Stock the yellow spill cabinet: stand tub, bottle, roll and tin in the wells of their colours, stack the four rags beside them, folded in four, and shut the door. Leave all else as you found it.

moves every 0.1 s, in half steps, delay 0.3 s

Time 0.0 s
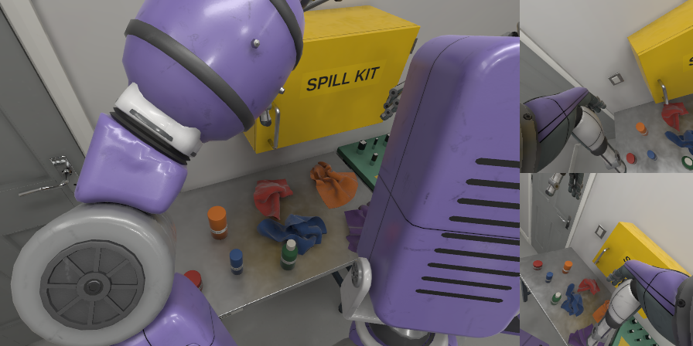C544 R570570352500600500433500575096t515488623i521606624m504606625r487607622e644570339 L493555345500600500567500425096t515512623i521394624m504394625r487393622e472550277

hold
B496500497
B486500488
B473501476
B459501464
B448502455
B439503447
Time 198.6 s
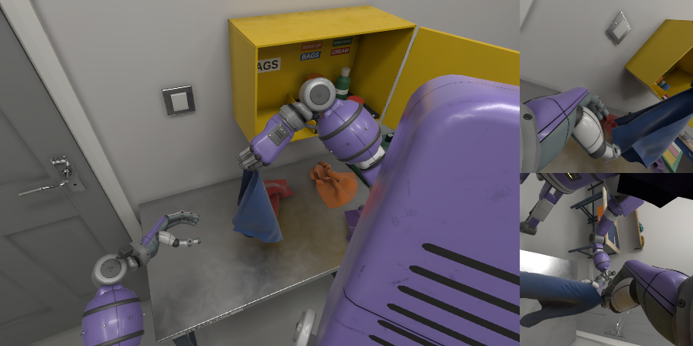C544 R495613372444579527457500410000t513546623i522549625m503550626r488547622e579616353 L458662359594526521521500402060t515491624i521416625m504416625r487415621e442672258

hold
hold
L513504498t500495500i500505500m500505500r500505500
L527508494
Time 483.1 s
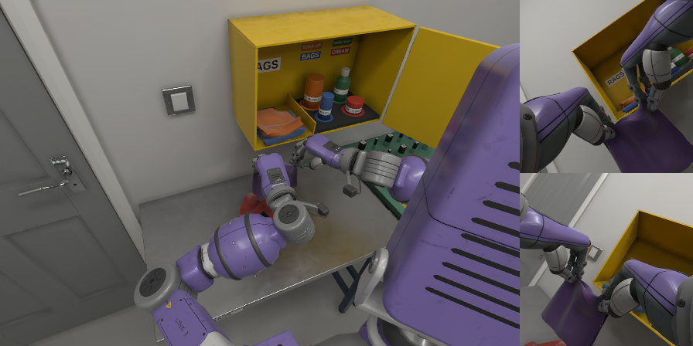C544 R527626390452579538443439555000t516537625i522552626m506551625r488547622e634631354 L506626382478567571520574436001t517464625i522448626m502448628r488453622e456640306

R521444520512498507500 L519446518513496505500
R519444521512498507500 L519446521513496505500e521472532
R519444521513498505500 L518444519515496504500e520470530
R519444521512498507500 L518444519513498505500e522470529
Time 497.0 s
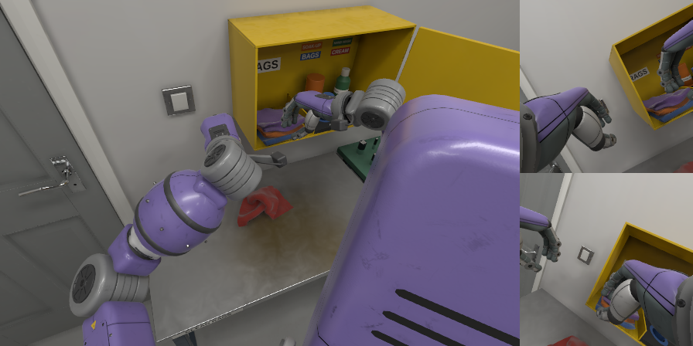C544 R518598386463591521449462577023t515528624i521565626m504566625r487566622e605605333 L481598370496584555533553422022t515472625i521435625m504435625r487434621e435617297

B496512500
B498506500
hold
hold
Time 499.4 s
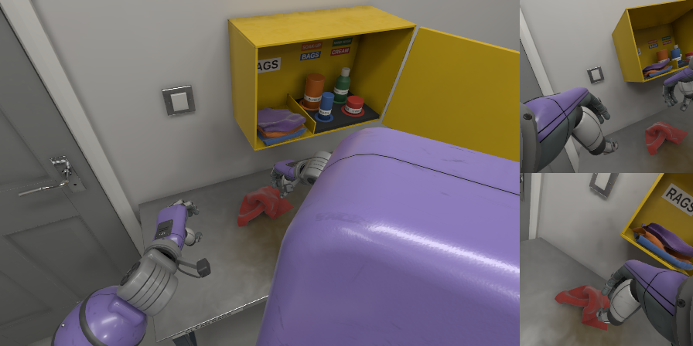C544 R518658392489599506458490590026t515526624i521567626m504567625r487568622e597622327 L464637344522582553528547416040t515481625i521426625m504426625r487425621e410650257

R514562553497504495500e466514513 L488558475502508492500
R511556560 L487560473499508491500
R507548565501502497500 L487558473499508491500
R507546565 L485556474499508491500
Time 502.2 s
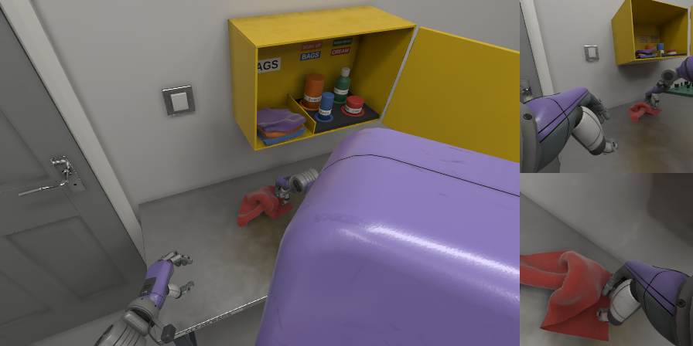C544 R524702419497600501463498593025t515527624i521567626m504567625r487568622e570637333 L457668330542577548523543412040t515481625i521426625m504426625r487425621e404653221

R506506445498506501500t499497501
R509506441497508499500t500495501
R509506434499510498500
R507506432499510498500t500495501
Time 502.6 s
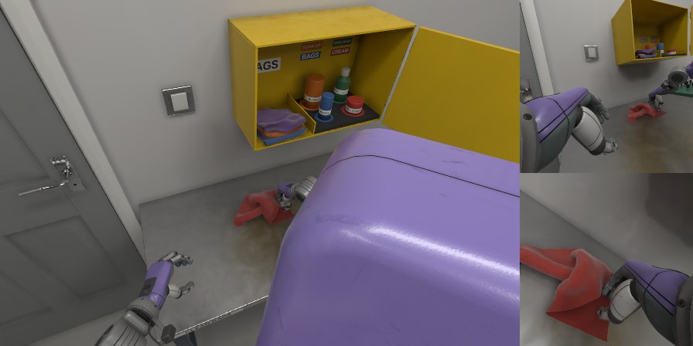C544 R525702410497600502467497594023t514529624i521567626m504567625r487568622e582637330 L457668330542577548523543412040t515481625i521426625m504426625r487425621e404654221

R508506430498510501500t501495501
R509508431498510501500
R508508430498510501500t501495501e539498479
R509508427499510498500
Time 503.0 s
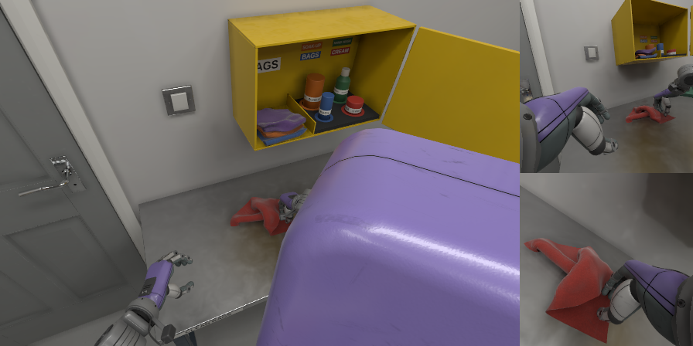C544 R527702397497600502473498596025t514528625i521567626m504567625r487568622e591638325 L457668330542577548523543412040t515481625i521426625m504426625r487425621e404653221

R510508428499510498500t500495500
R510508428499510498500
R508508430497510499500t500495500
R508506430497512499500
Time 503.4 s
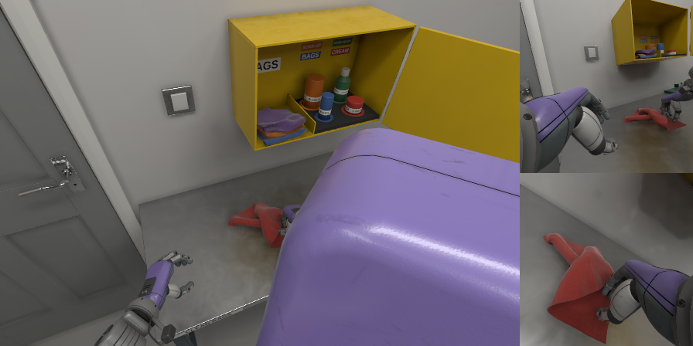C544 R528702383497600502480497598025t515527625i521567626m504567625r487568622e599637321 L457668330542577548523543412040t515481625i521426625m504426625r487425621e404653221

R508506430500512500500
R509506431500510500500
R510506433499508498500e515498487
R509506438499508498500
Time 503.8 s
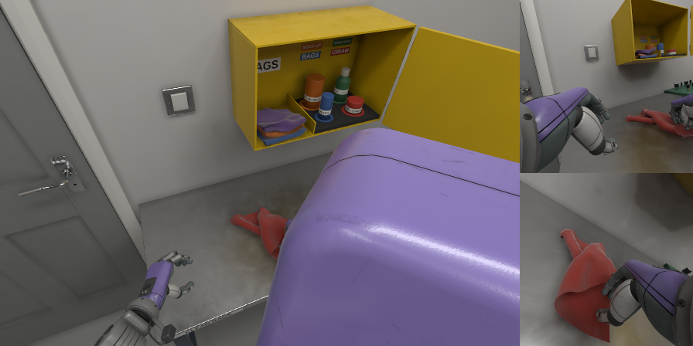C544 R529702371497600502487498599027t515525624i521567626m504567625r487568622e602638318 L457668330542577548523543412040t515481625i521426625m504426625r487425621e404653221

R506506441499508498500t499497501
R506506448498506501500
R506506452500506500500t499498501
R507506457499506498500
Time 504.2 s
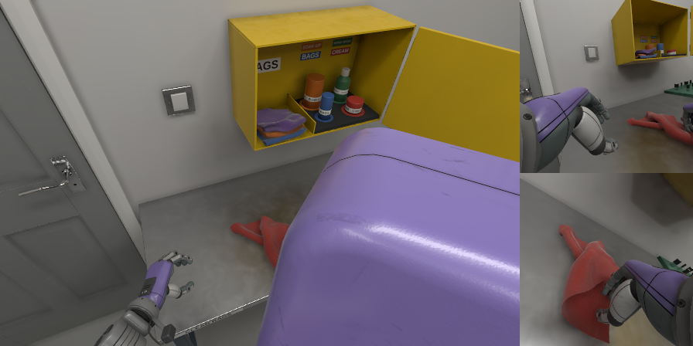C544 R531702358497600502493498600027t515525624i521567626m504567625r487568622e606638315 L457668330542577548523543412040t515481625i521426625m504426625r487425621e404653221

R504506459
R504506473
hold
hold
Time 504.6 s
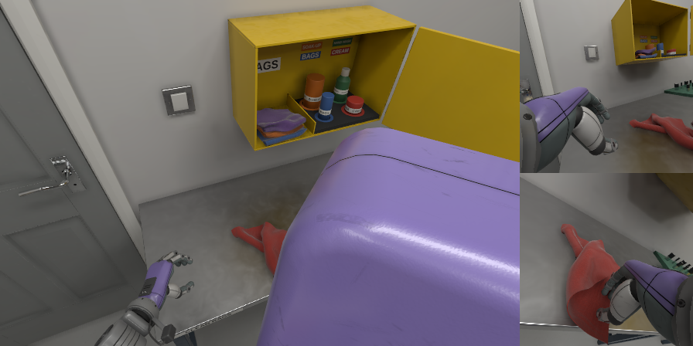C544 R532702349497600502497498600026t515527624i521567626m504567625r487568622e608639313 L457668330542577548523543412040t515481625i521426625m504426625r487425621e404653221

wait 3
R501496497
R502486496
R503478493506500501500
R503478491508498502500t500501500
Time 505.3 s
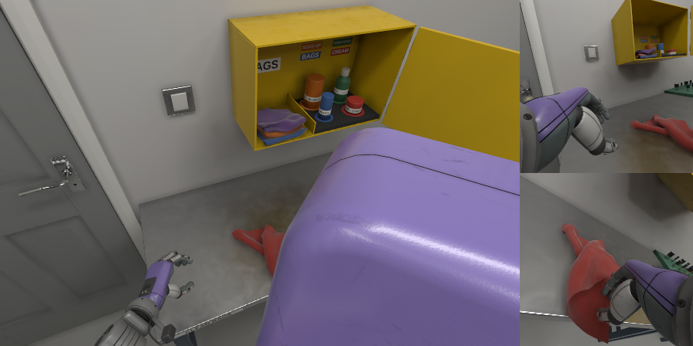C544 R532702348498600502497498600026t515526624i521567626m504567625r487568622e608639312 L457668330542577548523543412040t515481625i521426625m504426625r487425621e404653221

Rt500502500
R501496497
Rt500502499
hold
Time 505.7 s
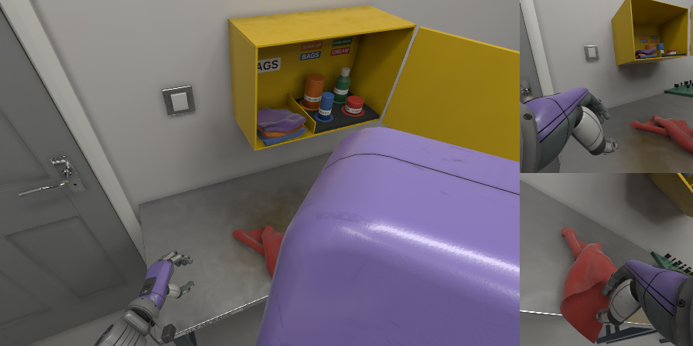C544 R532698346497600505496495600028t515524625i521567626m504567625r487568622e609638312 L457668330542577548523543412040t515481625i521426625m504426625r487425621e404653221

R502498499501500502500t500499500i500502500m500502500r500502500
R504494492508496502500t500492500i500508500m500508500r500508500
R509492482518492502500
R512492471526490507500
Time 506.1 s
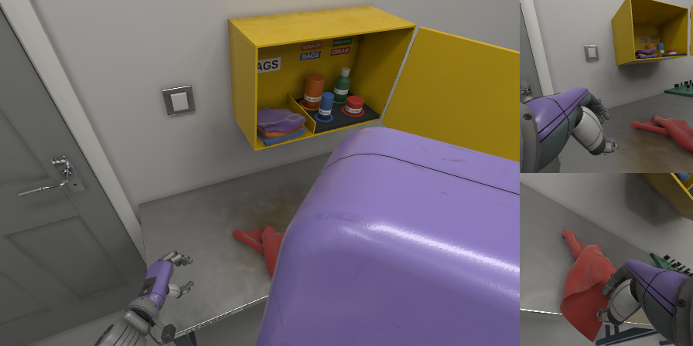C544 R532698346497600505496495600026t515526624i521568626m504568625r487568622e610638312 L457668330542577548523543412040t515481625i521426625m504426625r487425621e404653221

R513492465532488508500
R515494466532488508500
R514498467533488507500
R513502469533488507500e519498478
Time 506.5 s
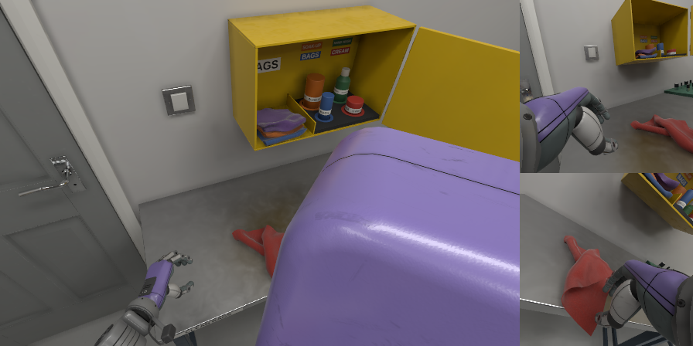C544 R534696342493597521490478597041t515519624i521575626m504575625r487576622e614637307 L457668330542577548523543412040t515481625i521426625m504426625r487425621e404653221

R510504472533486507500
R510506476534486508500
R509510477532486508500
R508512480532488508500
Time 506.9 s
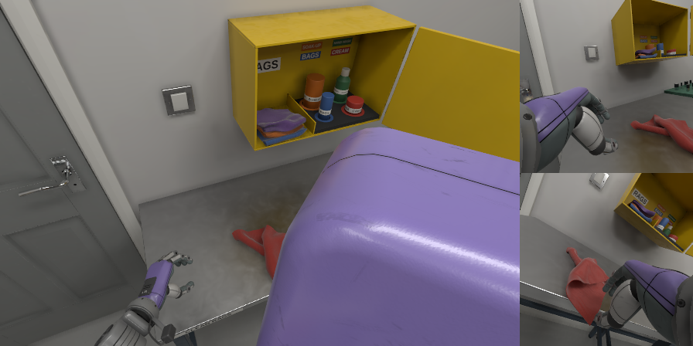C544 R536696337487591540484458589042t515519624i521575626m504575625r487576622e618637303 L457668330542577548523543412040t515481625i521426625m504426625r487425621e404653221

R507510481532488508500
R502506489521492505500
R501502494508496502500
R500500500
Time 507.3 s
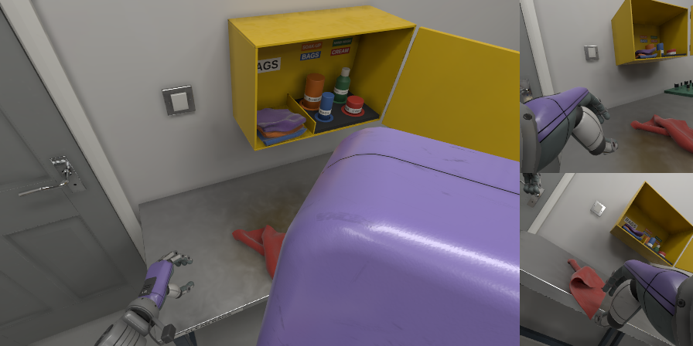C544 R538697333477577560478436574042t515519624i521575626m504575625r487576622e619640298 L457668330542577548523543412040t515481625i521426625m504426625r487425621e404653221

hold
hold
R497512502500498500500
R492526503501496502500
R491532501503496501500
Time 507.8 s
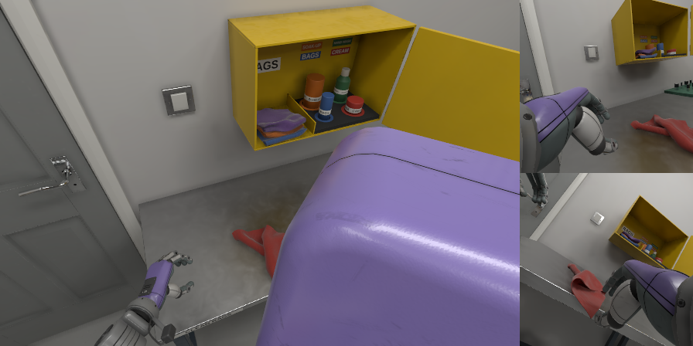C544 R538697332475574562478433571042t515519624i521575626m504575625r487576622e619640297 L457668330542577548523543412040t515481625i521426625m504426625r487425621e404653221

R491532501
R491524504500498500500
R489520509500498500500
R490512514
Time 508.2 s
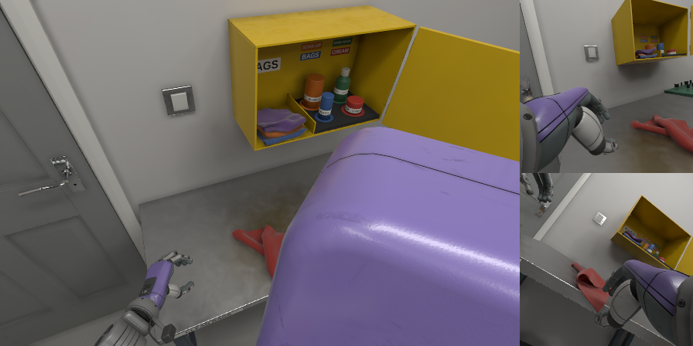C544 R536703332473573563476432569042t515519624i521575626m504575625r487576622e617644297 L457668330542577548523543412040t515481625i521426625m504426625r487425621e404653221

R491508516
R491504518
R492502520
R493500522
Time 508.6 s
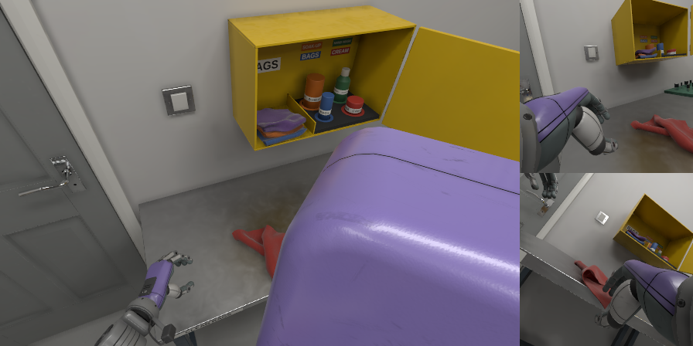C544 R534706335473573562476432569042t515519624i521575626m504575625r487576622e616646298 L457668330542577548523543412040t515481625i521426625m504426625r487425621e404653221

R492498520
R495498513
hold
hold
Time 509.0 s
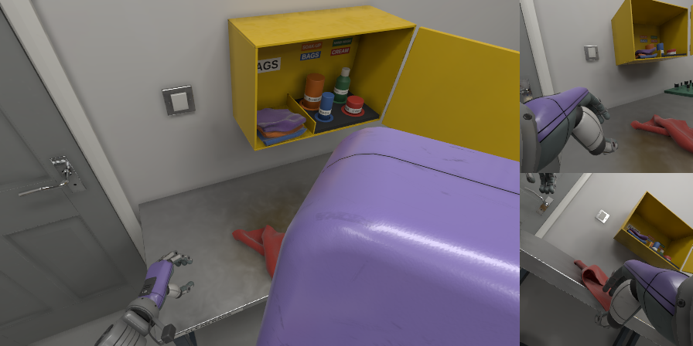C544 R533706339473573562475432569042t515519624i521575626m504575625r487576622e615647299 L457668330542577548523543412040t515481625i521426625m504426625r487425621e404653221

hold
R501500497t500505500i500495500m500495500r500495500
R501498497
R501496494t500505500i500494500m500495500r500495500
R501496494t500504500i500494500m500495500r500495500
R501496494t500504500i500494500m500495500r500495500
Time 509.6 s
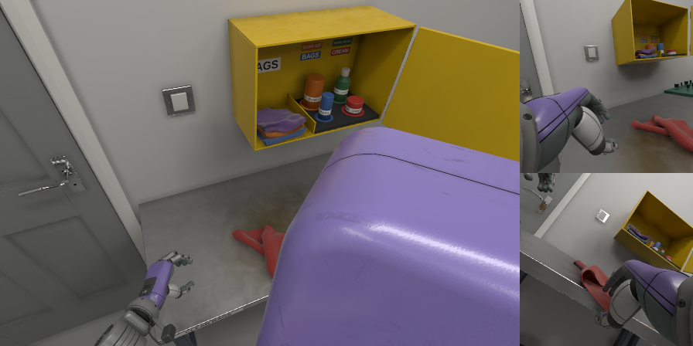C544 R533706339473573562476432569037t515521624i521573626m504573625r487573622e615647299 L457668330542577548523543412040t515481625i521426625m504426625r487425621e404653221

R502496496t500504500i500494500m500495500r500495500
R504496495t500504500i500494500m500495500r500495500
R504496495t500504500i500494500m500495500r500495500
R502496496t500504500i500494500m500495500r500495500
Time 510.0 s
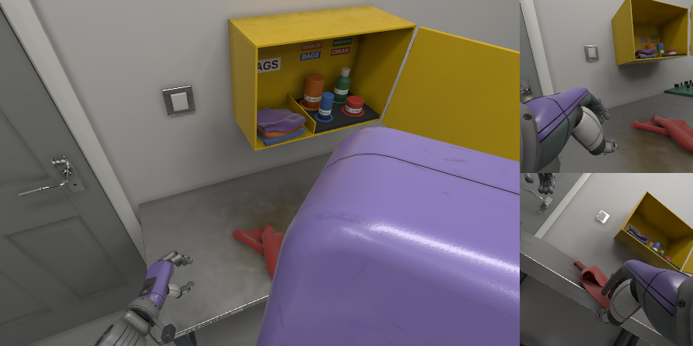C544 R533705339473573562475432569027t515525624i521566626m504567625r487568622e615646299 L457668330542577548523543412040t515481625i521426625m504426625r487425621e404653221

R502496496t500504500i500494500m500495500r500495500e502494506
R501496494t500505500i500494500m500495500r500495500
R501496494t500505500i500494500m500495500r500494500
R502496496t500505500i500493499m500495500r500494500
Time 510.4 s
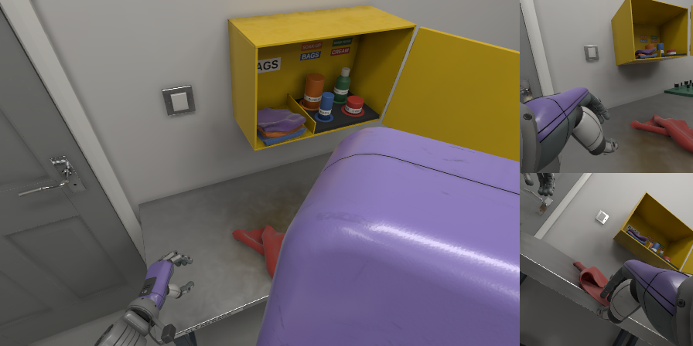C544 R533704338473573562476432569014t515530624i521558626m504561625r487561622e616645299 L457668330542577548523543412040t515481625i521426625m504426625r487425621e404653221

R502496496t500505500i500493499m500494500r500494500
Rt500505500m500494500r500494500
Rt500506500m500494500r500494500
Rt500505499m500496499
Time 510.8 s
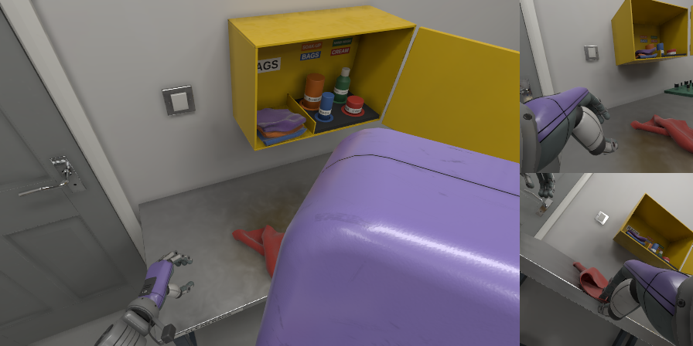C544 R534703337473573562476432569002t515536625i521551626m504555626r487554622e616645299 L457668330542577548523543412040t515481625i521426625m504426625r487425621e404654221

Rt502519494i498489496m500494497
Rt504534485i497481491m501490494
Rt506543476i496475486m501487492
Ri497475486
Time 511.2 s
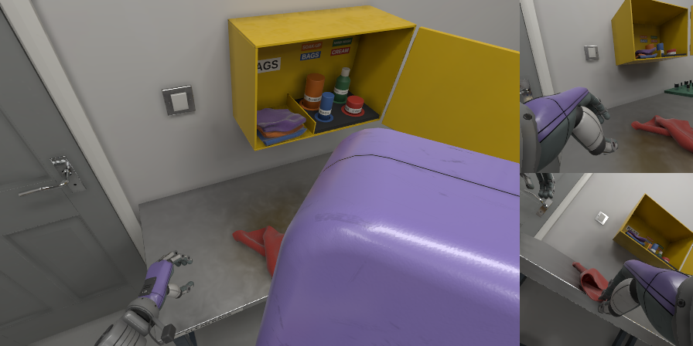C544 R534703336473573562476432569000t515536626i522550625m504550626r487548622e616645299 L457668330542577548523543412040t515481625i521426625m504426625r487425621e404654221

hold
hold
hold
hold
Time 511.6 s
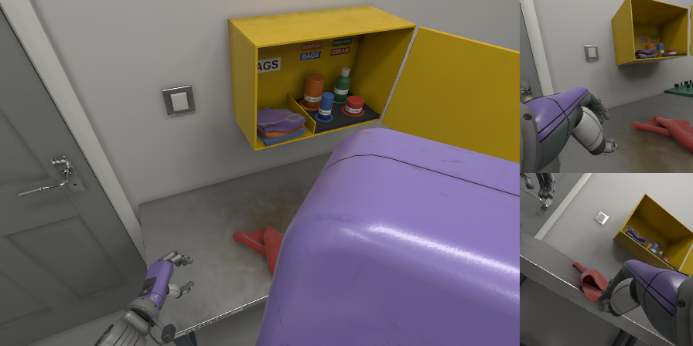C544 R534703336473573562475432569000t515539625i522550626m506549625r487547622e616645299 L457668330542577548523543412040t515481625i521426625m504426625r487425621e404654221

hold
R495482511498498501500
R489464519496498501500
R486456526493498500500
R485456527493498500500
R483454528494498499500
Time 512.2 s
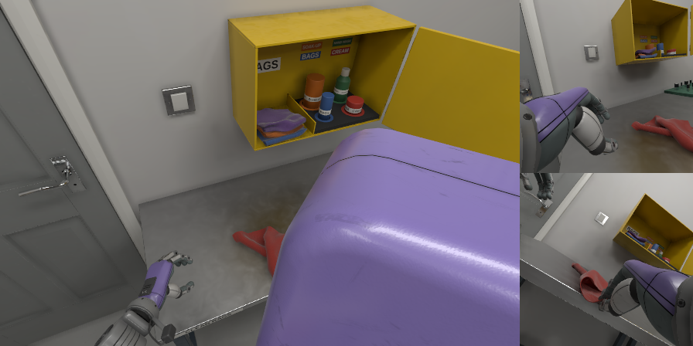C544 R533700338472574561475433570000t515539625i522550626m506549625r487547622e617643300 L457668330542577548523543412040t515481625i521426625m504426625r487425621e404654221

R480450531494496499500
R476448533493496500500
R471444536491496501500
R465440538490496499500
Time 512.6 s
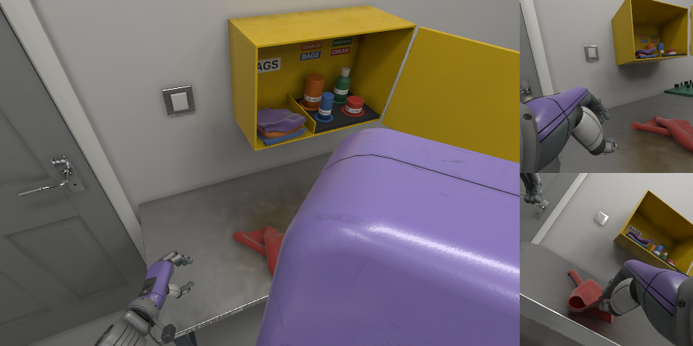C544 R529691344472577557474436572000t515539625i522550626m506549625r487547622e618638302 L457668330542577548523543412040t515481625i521426625m504426625r487425621e404654221

R464438539490496499500
R462434540490496499500e482478531
R459436540490496499500
R460436541490496499500
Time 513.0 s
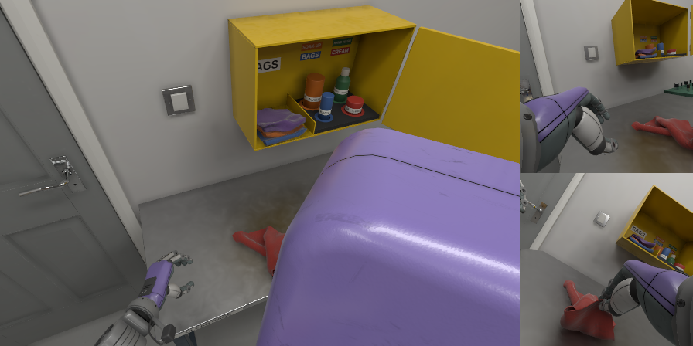C544 R523679351470580551472441576000t515539625i522550626m506549625r487547622e617633306 L457668330542577548523543412040t515481625i521426625m504426625r487425621e404654221

R462436540488496501500
R464434536488496501500
R464432532490496499500
R469430526492498498500
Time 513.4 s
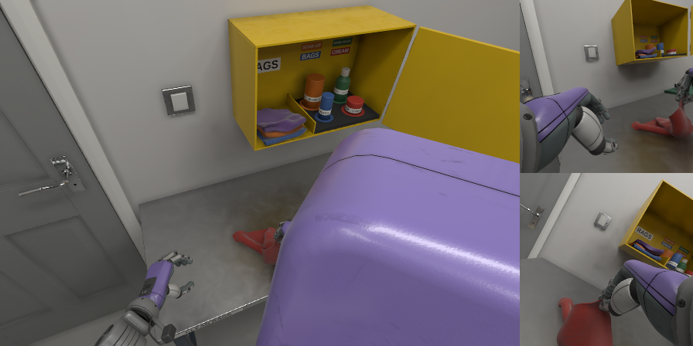C544 R515666359469584544469447579000t515539625i522550626m506549625r487547622e613630312 L457668330542577548523543412040t515481625i521426625m504426625r487425621e404654221

R474430515494498499500e476472528
R480424506496498501500
R483422500496498501500
R484420494
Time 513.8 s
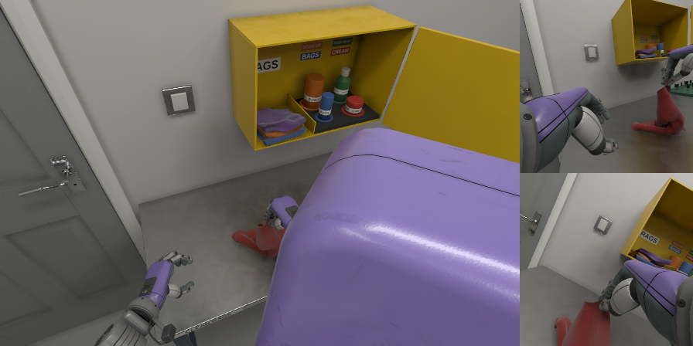C544 R508652364469587538467452582000t515539625i522550626m506549625r487547622e607625319 L457668330542577548523543412040t515481625i521426625m504426625r487425621e404653221

R483418492497498499500
R484416491497498499500
R486416493496500501500
R486416493496500501500e474458522
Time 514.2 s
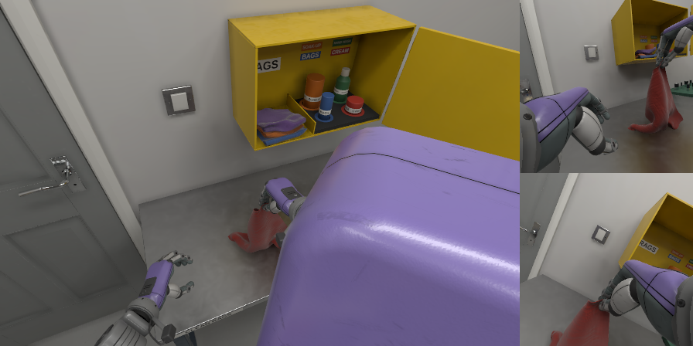C544 R505636364468588536466454582000t515539625i522550626m506549625r487547622e603620323 L457668330542577548523543412040t515481625i521426625m504426625r487425621e404653221

R484418491
R484418491497498499500
R487424492496498498500
R492450496
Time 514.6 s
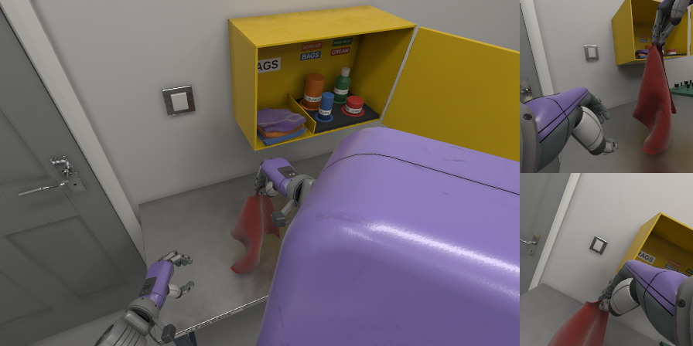C544 R501619362468588534466456583000t515539625i522550626m506549625r487547622e597612328 L458668330542577548523543412040t515481625i521426625m504426625r487425621e404654221

R496480498
hold
hold
hold
